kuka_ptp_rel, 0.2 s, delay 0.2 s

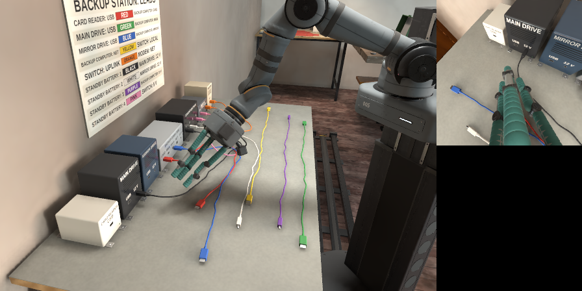R joints -40 74 59 104 -44 -42 -1, 702 -79 96, 74 9 -67, 44 -81 38, 30. Torso joints 832. Base. Camera 900 618 552, -35 -82 -45, -92 39 1

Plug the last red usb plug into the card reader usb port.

PTP_REL {A1 6.59, A2 -4.28, A3 0.39, A4 -0.68, A5 -10.36, A6 -3.46, A7 2.57}
